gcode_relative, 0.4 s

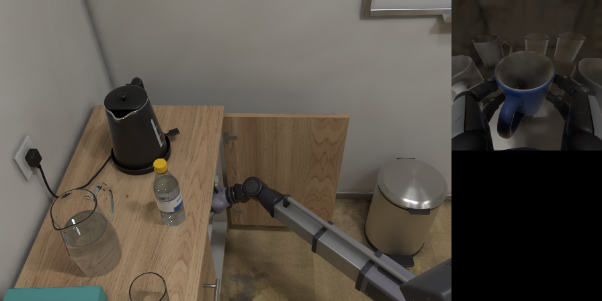R 531 805 465, -5 93 -37, 100 5 0, 71, tips 18 -45 146, 18 41 146, -18 39 146, -18 -43 146. Camera -369 512 1693, 69 11 -72, 9 -99 -7

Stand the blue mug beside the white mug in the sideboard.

G91 G1 X-0.1 Y11.5 Z-8.1 A-1.8 B0.0 C0.0 S55.7
